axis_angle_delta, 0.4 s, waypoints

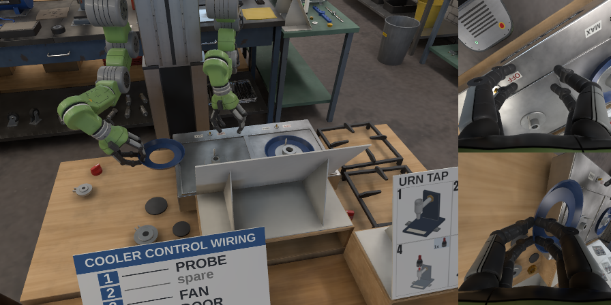R 440 -147 134, -10 53 -84, -15 83 54, 0, tips 19 -5 145, 18 6 146, -18 6 145, -18 -6 145. L 317 183 124, 10 18 -98, 49 85 20, 61, tips 18 38 147, 18 -38 147, -18 -39 147, -18 38 146. Base. Camera 1299 19 880, -74 12 -66, 16 99 -1

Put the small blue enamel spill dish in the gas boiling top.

right position: 5.4 15.2 2.3; rotation: 0.01 0.00 1.00 16.3; thumb: -0.1 2.5 -1.6; index: 0.0 -3.8 -2.7; middle: 0.0 -3.6 -2.7; ring: 0.0 3.7 -2.7
left position: -1.5 -1.6 -0.9; rotation: -0.87 0.49 0.01 3.2; gripper: 6.1; thumb: 0.0 0.0 0.0; index: 0.0 -0.1 0.0; middle: 0.0 0.0 0.0; ring: 0.0 0.0 0.0
base: 0.0 0.0 0.0
